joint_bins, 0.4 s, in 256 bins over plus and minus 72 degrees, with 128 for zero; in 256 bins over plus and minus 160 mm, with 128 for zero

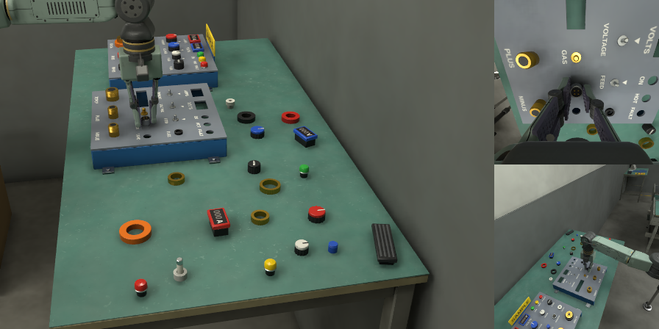R joints -49 100 89 79 80 92 77, 814 87 74, 0 0 -100, 95 -31 0, 20. Torso joints 618. Base. Camera 423 -1030 664, 43 74 -52, 87 -50 1

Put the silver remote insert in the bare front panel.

128 127 129 128 129 127 128 22 128 128 128 128
